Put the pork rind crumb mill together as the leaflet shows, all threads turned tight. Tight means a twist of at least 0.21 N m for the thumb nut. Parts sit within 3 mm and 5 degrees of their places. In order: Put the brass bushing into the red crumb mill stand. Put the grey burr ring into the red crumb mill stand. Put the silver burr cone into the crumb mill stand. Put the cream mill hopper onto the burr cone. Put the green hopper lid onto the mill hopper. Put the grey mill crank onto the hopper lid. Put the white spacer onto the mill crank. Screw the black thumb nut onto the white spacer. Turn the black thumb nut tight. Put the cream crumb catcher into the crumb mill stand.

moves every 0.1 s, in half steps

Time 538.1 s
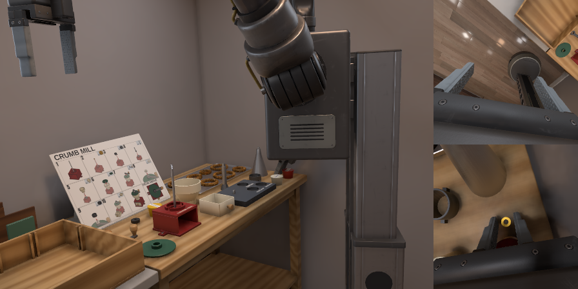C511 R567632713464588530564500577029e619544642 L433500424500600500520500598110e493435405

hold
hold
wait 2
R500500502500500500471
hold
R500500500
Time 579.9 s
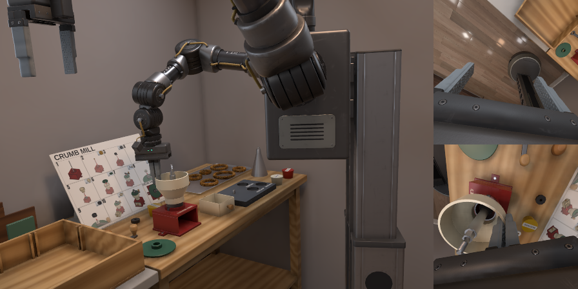C511 R447595579503600499401503517003e481493617 L433501424500600500520500598110e493435405

R506504499502500508500
R502510501
R500516502
R500514500
R500508500
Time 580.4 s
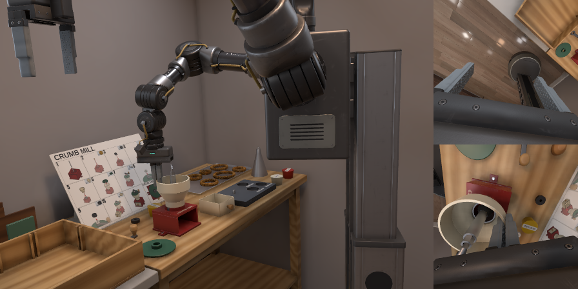C511 R448598579501600500401501517003e481495618 L433501424500600500520500598110e493435405

hold
hold
R500502500500500500510
hold
hold
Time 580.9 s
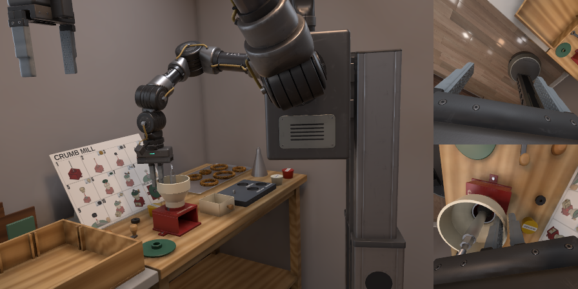C511 R448598579501600500401501517013e481495618 L433501424500600500520500598110e493435405

hold
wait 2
R502490500
R502476500
R501454498498502500500
R500438492499506502539
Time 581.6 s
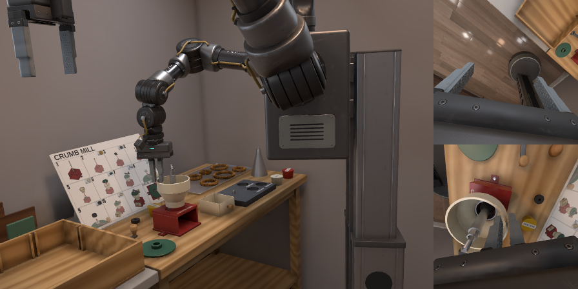C511 R448592579500600499402501518013e482492619 L432501424500600500520500598110e493435405

R504430474495520503500
R507436451489536505500
R512460431483554508500
R512490419482564512500
R512528413483570516500
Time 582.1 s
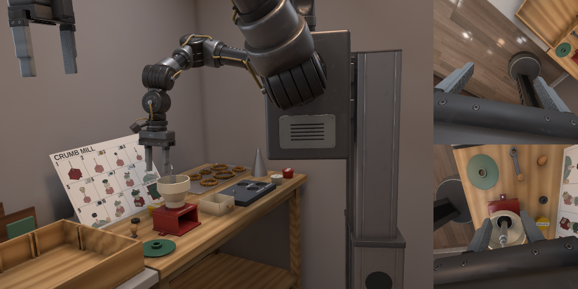C511 R450582565491599490416498554052e484488621 L433500424500600500520500598110e493435405

R508554414484572520500e473552472
R511572415484574520500
R511576417485574522500
R512576419485572522500
R508576422487570522500
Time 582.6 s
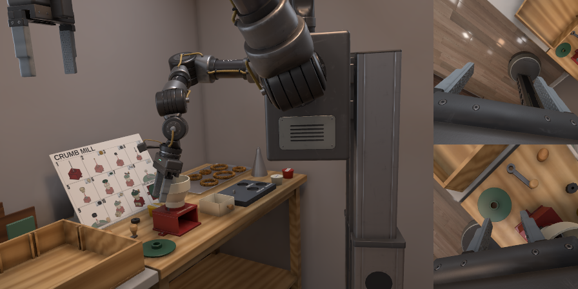C511 R453600545468594490463497593052e475504608 L433500424500600500520500598110e493435406

R505576433488560517500
R500574449491546514500
R495560472494530510500
R495544489
R496522499
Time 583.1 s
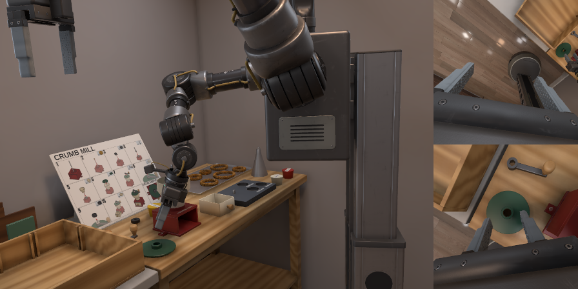C511 R452614535458591496491500600052e471520591 L433501424500600500520500598110e493435406

R500508500500500500500
hold
hold
hold
R496512501
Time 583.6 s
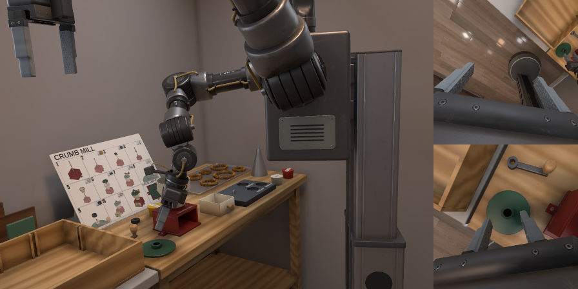C511 R452615535458591496491500600052e471521591 L433501424500600500520500598110e493435406

R494526499e501514498
R489546498
R485556497
R485560499
R486550501
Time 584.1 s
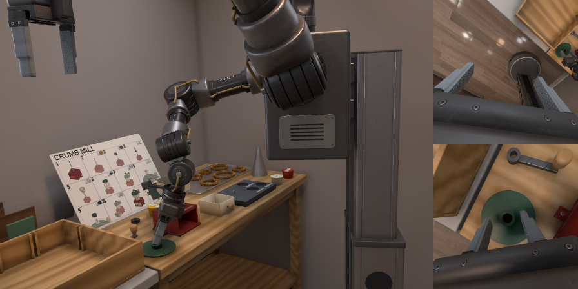C511 R449626535458591496491500600052e472528590 L433501424500600500520500598110e493435405

R490534500
R494520499
R498508499
hold
hold
R500500500500500500460
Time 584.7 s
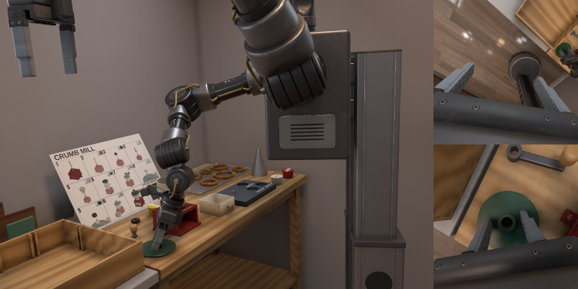C511 R448630535458591496491500600052e473532590 L433501424500600500520500598110e493435405

R500500502500500500460
R500500500500500500460
R500500500500500500460
R502500500500500500467
hold
R500498500
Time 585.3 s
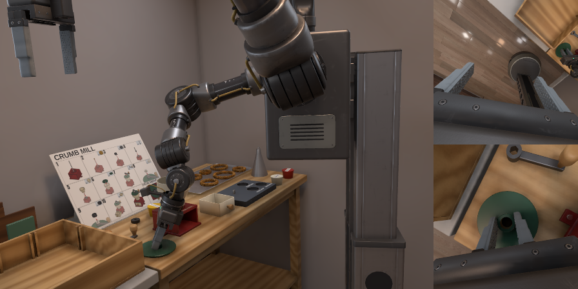C511 R448630535458591496491500600031e473532590 L433501424500600500520500598110e493435405

R500490500
R500476500
R501454504500496500500
R501430506500490500500e492440516
R504404516500476500500
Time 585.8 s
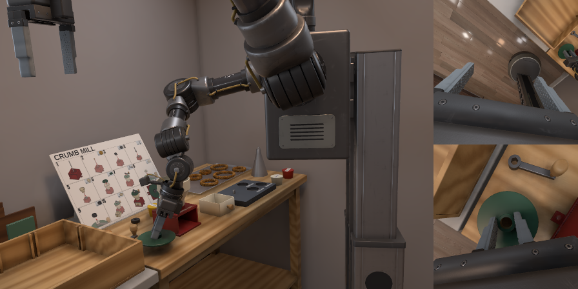C511 R448620535458591494487500599031e472526592 L433501424500600500520500598110e493435405

R506388523500466500500
R510376533500456500500
R512372534500452500500
R512372542500448500500
R514376552500448500500e557404602
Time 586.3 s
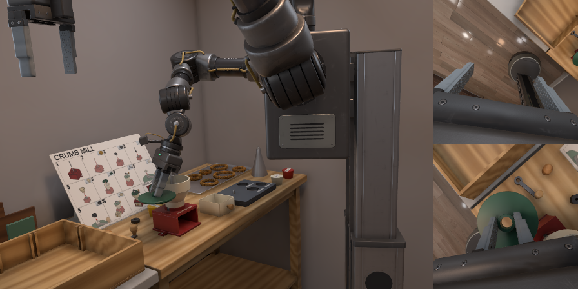C511 R451590544463591479450500587031e477502611 L433501424500600500520500598110e493435405

R518388566500448498500e573418608
R522396577500448498500e588430613
R525410589500448500500e598450610
R526428592500450500500e597468598
R526468591500452500500e588494586
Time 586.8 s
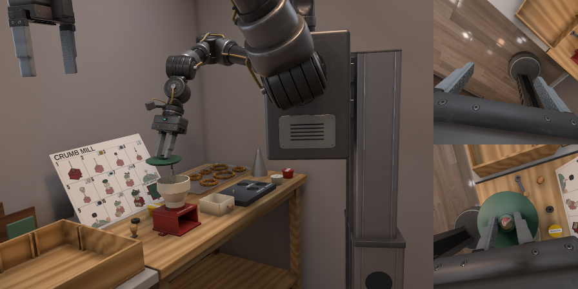C511 R456568564475591466419499559031e497487638 L433500424500600500520500598110e493435405

R524504583500458498500e572514569
R517528562500470498500
R509526537500482498500
R504516516500492500500
hold
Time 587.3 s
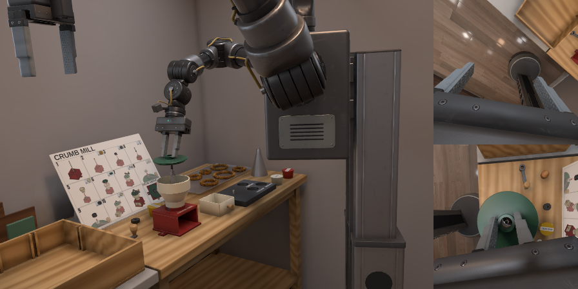C511 R459573575483591462409500542031e508490648 L432501425500600500520500598110e493435405

R502500500
hold
hold
R502512501
R505524503500500502500
